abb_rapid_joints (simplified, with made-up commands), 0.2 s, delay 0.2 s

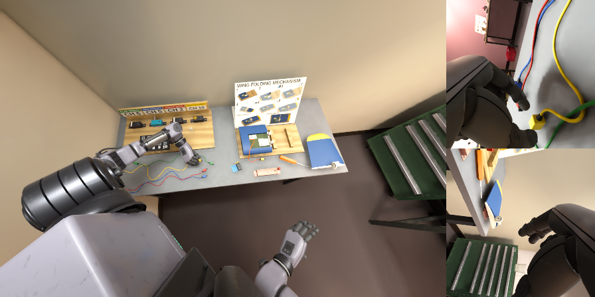R joints -40 17 138 153 31 161, 343 -267 205, 60 -62 -51, 78 60 17, 96, tips 15 -12 123, 26 105 124, 5 106 125, -16 106 122, -40 102 103. L joints -16 38 88 96 -84 -158, 272 326 28, 44 -49 -75, 65 75 -10, 14, tips 15 -26 125, 22 -66 126, 5 -44 74, -11 -40 66, -27 -37 60. Torso joints 716. Base. Head 46 69. Camera 199 40 873, 25 26 -93, 72 -70 0
T_ROB_R: MoveAbsJ [-40.2,17.2,137.5,152.5,31.1,160.7], v10, fine, tool0;
T_ROB_R: g_MoveTo 96.0;
T_ROB_R: Set_thumb [15.0,-12.1,123.1];
T_ROB_R: Set_index [25.9,105.4,124.4];
T_ROB_R: Set_middle [5.0,106.4,125.3];
T_ROB_R: Set_ring [-16.1,106.2,121.7];
T_ROB_R: Set_little [-39.7,102.0,103.2];
T_ROB_L: MoveAbsJ [-16.4,38.3,88.5,96.2,-83.5,-157.6], v10, fine, tool0;
T_ROB_L: g_MoveTo 14.0;
T_ROB_L: Set_thumb [15.0,-25.8,124.6];
T_ROB_L: Set_index [22.2,-66.2,125.8];
T_ROB_L: Set_middle [5.0,-43.5,73.8];
T_ROB_L: Set_ring [-11.3,-40.3,66.4];
T_ROB_L: Set_little [-27.0,-37.3,59.5];
Set_torso [715.9];
Set_base [0.0,0.0,0.0];
Set_head [45.9,68.7];

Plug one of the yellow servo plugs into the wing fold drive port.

T_ROB_R: MoveAbsJ [-40.2,17.7,137.6,152.5,31.3,161.2], v10, fine, tool0;
T_ROB_R: Set_ring [-16.1,106.2,121.8];
T_ROB_L: MoveAbsJ [-13.5,34.2,83.8,93.2,-85.3,-160.5], v100, fine, tool0;
T_ROB_L: g_MoveTo 13.8;
T_ROB_L: Set_thumb [15.5,-26.0,124.6];
T_ROB_L: Set_index [22.3,-66.3,125.8];
T_ROB_L: Set_middle [5.0,-44.2,74.5];
T_ROB_L: Set_ring [-11.3,-40.3,66.8];
T_ROB_L: Set_little [-27.0,-37.3,58.9];
